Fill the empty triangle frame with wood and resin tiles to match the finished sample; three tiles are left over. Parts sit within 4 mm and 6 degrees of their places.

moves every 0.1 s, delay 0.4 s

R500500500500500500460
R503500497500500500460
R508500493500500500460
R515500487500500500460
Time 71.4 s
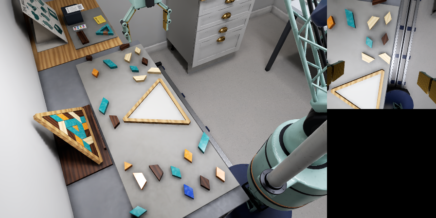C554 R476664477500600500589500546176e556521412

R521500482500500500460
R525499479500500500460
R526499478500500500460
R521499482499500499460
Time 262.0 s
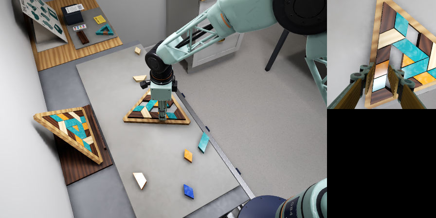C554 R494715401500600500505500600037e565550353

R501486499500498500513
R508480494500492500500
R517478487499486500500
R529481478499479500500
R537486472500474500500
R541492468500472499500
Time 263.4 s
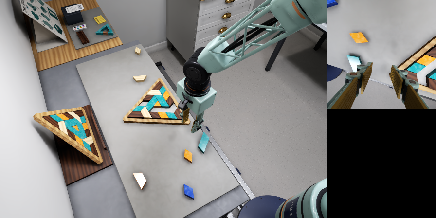C554 R528704375499600502429498570050e591527334

R505510495499490498500
R501506500498495499500
R500502500499499499500
hold
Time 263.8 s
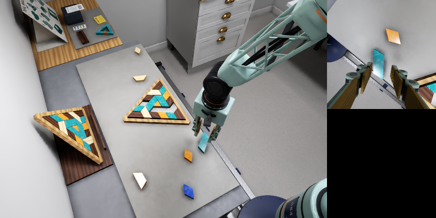C554 R539709367499600501410498544050e594525332

hold
R500508500
R500515499
R500517499
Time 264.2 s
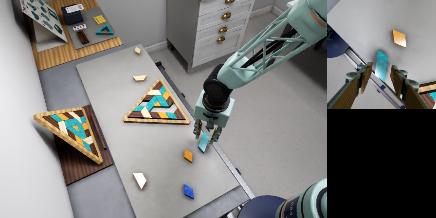C554 R539711367500600500408500540050e593526333

R501513499
R500509499
R500505500
R500502500
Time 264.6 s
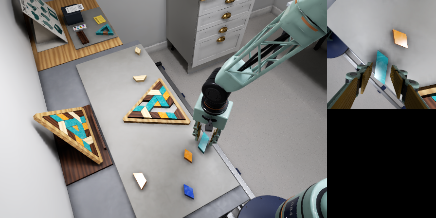C554 R539716367500600500409500540050e589529335

hold
hold
R500499500500499500472
hold
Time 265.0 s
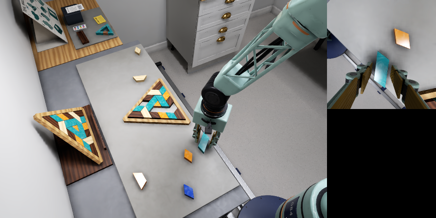C554 R539718366500600500409500540050e587530336

R500500500
hold
hold
hold
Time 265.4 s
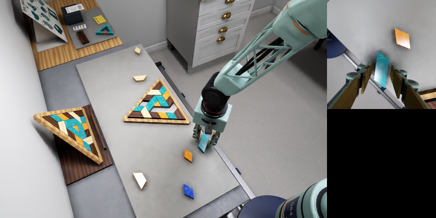C554 R539718366500600500408500540037e587530336

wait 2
R500494500
R499487501500502500500
R493480506500508500500
R485477513500515500500
R477480520499518500500
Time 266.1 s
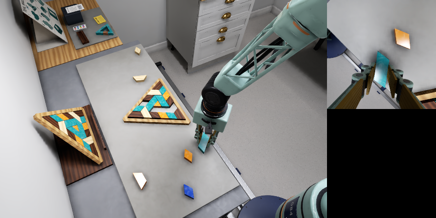C554 R539718366500600500408500540032e587530336

R472486525499519500500
R469492528500519500500
R468494529501518500500
R468496528501518501500
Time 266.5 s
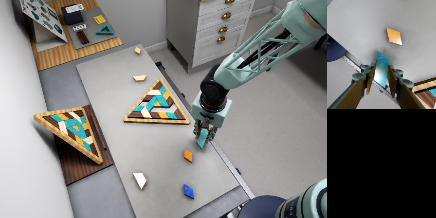C554 R536710369500600500414500550032e591527334

R468497528501519501500
R468498528502519501500
R467499529502518501500
R468501529502518501500
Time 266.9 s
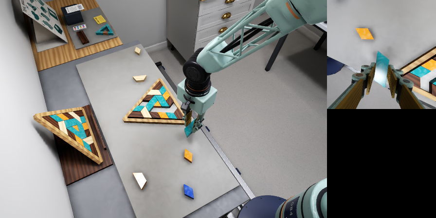C554 R522705382501600499433502575032e584533340

R468502528501518501500
R468504528501519502500
R469505528501519502500
R472508525502518501500
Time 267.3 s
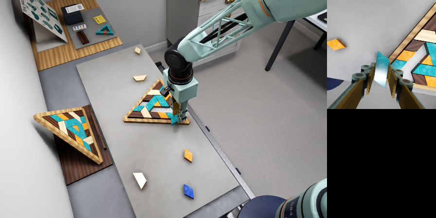C554 R508704394502600499457502590032e576540347

R477510520502518501500
R486511512502515502500
R495509505501510502500
R499505501501505502500
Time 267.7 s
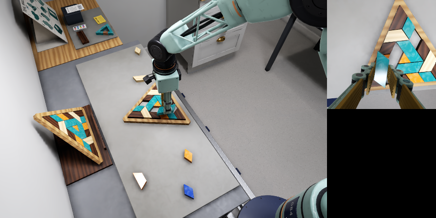C554 R494706406501600498484502599032e568549354

hold
R501500499
hold
hold
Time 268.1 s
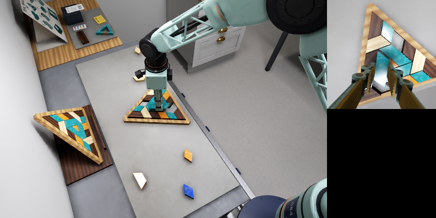C554 R489710410500600499504501600032e565553357

hold
R500501500
R500503500500501500500
R500504500
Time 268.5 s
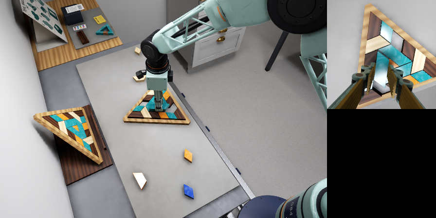C554 R489710410500600500504500600032e565552357

R500505500
R500505501
R500505501
R500504500
R500504499
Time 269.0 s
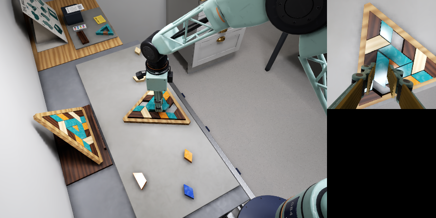C554 R489712410500600500505500600032e564553357

R500504500
R500503500
hold
hold
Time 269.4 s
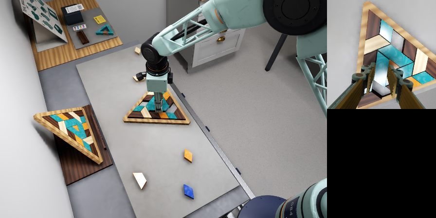C554 R489714410500600500505500600032e563554358

R499500500500500500510
R499500500500500500504
hold
hold
hold
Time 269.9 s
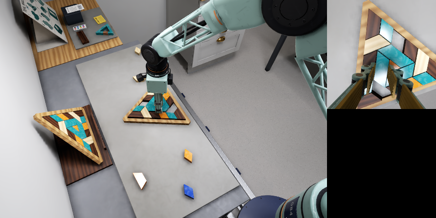C554 R489715410500600500505500600032e563554358

hold
R500494500
R501487498500501500513
R506480490500504500500
R510479481500508500500
R516481469500510499500
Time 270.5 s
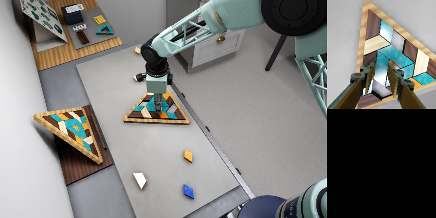C554 R489715410500600500505500600036e563554358

R521487460500511499500
R524492455499511499500
R525494454499510499500
R524497454499510499500
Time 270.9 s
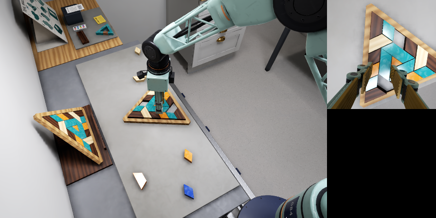C554 R491708406499600500511500599049e567549354

R524498454499510499500
R525501455498510499500
R524503455498510499500
R524505454498510498500
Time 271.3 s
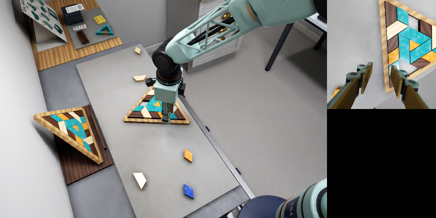C554 R502703385499600501529499596049e577536339

R523507456498510498500
R520511464498511499500
R515513473498510499500
R508513484498508499500
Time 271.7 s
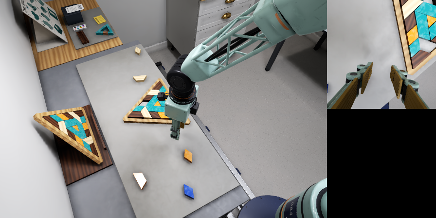C554 R513704366499600502543499590049e583529328

R503511494498506499500
R500506499
hold
hold
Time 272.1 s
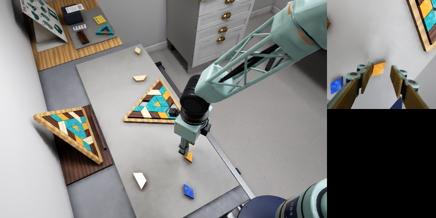C554 R520708353499600502555499583049e585528323

hold
R500508500
R500515499500501500500
R500517499
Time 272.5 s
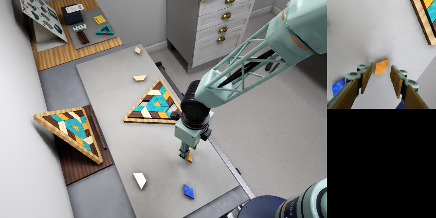C554 R521711351500600500560500580049e583529324

R501513499
R501508500
R500505500
R500502500
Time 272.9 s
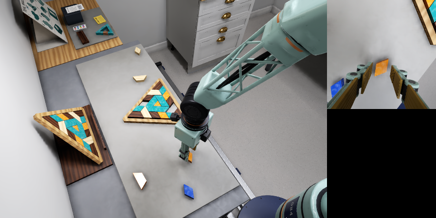C554 R521715351500600500560500580049e579531325

hold
hold
R500500500500500500473
hold
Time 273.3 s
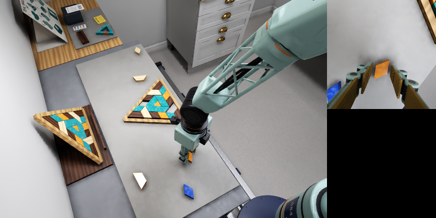C554 R521718351500600500560500580049e577532326

hold
hold
hold
hold
hold
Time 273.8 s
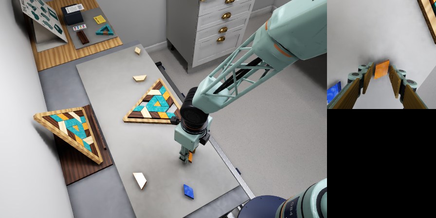C554 R521718351500600500560500580033e577532326

hold
R500493500
R499487501500501500500
R494480508500508500500
R488479517500515500500
R481482526499518500500
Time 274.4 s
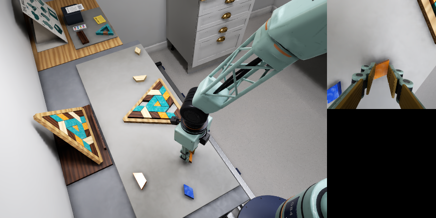C554 R521718351500600500560500580032e578532326

R477488532500519500500
R474492534500519500500
R474493535501519500500
R475496535501519500500
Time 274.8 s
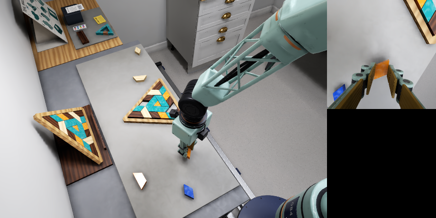C554 R518710355500600500572500570032e581530327

R474497535502519501500
R474498535502519501500
R474498535502518501500
R475499535501518501500
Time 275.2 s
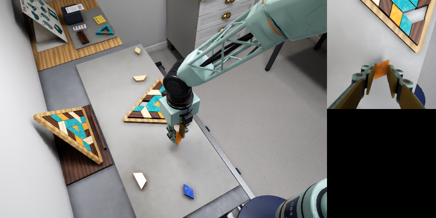C554 R508706368501600499587500550032e578534333

R475499535501519501500
R474501535502519501500
R474502534502518501500
R474502535502518501500
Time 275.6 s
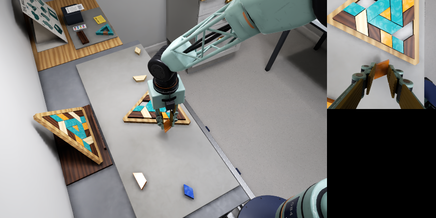C554 R496705385501600499598499520032e570542343

R475502535502519501500
R474504534501519502500
R475506533501518502500
R477508531502518502500
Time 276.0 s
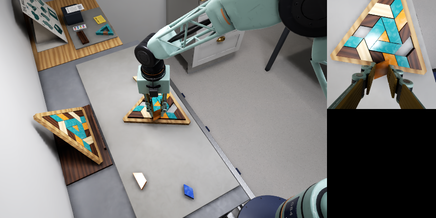C554 R485705399502600499600498492032e563551351

R482510525502518501500
R489510515502515501500
R495510506502510501500
R499505501502505501500
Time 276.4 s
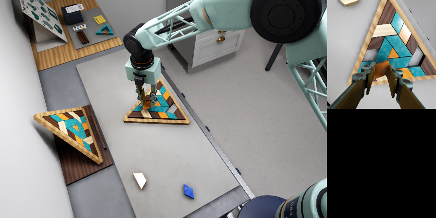C554 R474706414501600498593498464032e556562360

R500502500501502501500
hold
hold
R500493499
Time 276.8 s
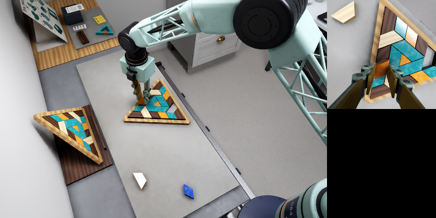C554 R469710420501600499585499447032e553566362

R499486500
R496478505
R490477512
R481487523
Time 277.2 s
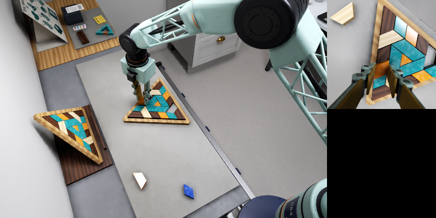C554 R469710420500600500584500446032e554565362

R473503533
R469519537
R472525534
R480529524
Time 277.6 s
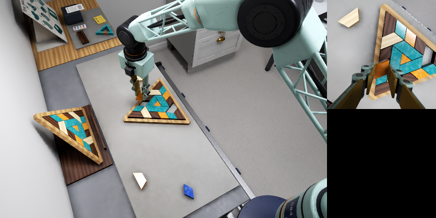C554 R467702422500600500584500446032e554565362

R489529513
R495522505
R498513502502500501500
R500506500
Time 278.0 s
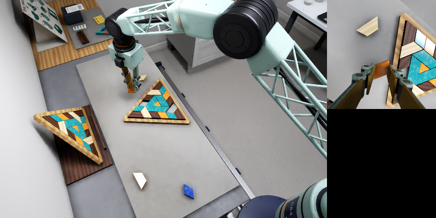C554 R456707436502600498584497446032e545583372

hold
hold
hold
hold
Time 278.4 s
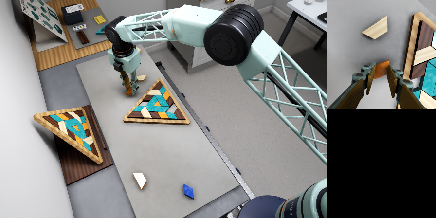C554 R453716439501600500584499446032e541590374

R500502500
R500504500
R499506500
R499505500
R500504500
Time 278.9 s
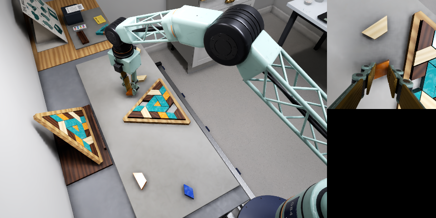C554 R453717439501600500584500446032e541590374

R500500500
hold
hold
hold
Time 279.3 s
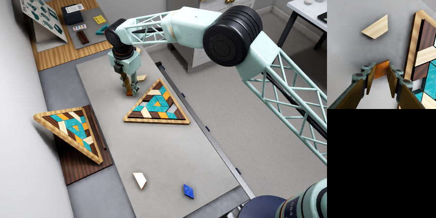C554 R453718439501600500584499446032e541591375

hold
hold
R500500501500500500518
hold
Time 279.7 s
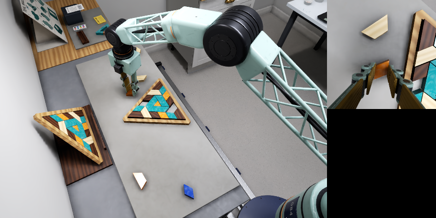C554 R453718439501600500584500446032e541591375

hold
hold
hold
hold
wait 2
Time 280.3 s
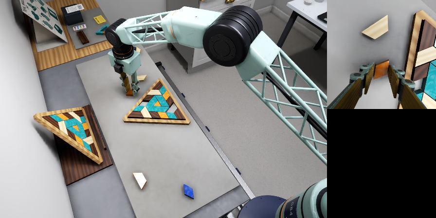C554 R453718439501600500584499446050e541591375

R500494500
R500487500
R500481499
R500482499
R500488499
R500497500
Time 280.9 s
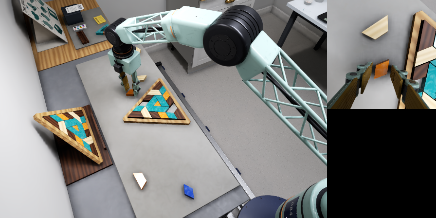C554 R453716439501600500584500446050e542590374

hold
R500501500500500501500
hold
hold
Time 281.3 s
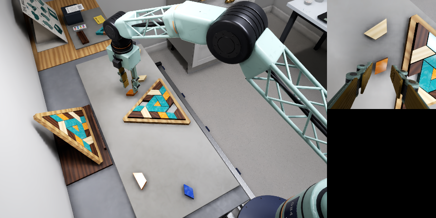C554 R453710439501600500584500446050e543587373

hold
hold
hold
R500500499
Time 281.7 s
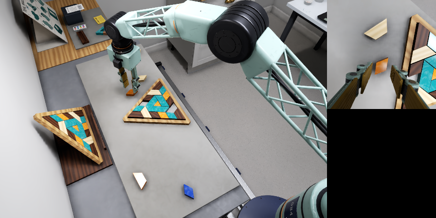C554 R453710439500600500584501446050e543587373

hold
hold
hold
R500508501
R500516501
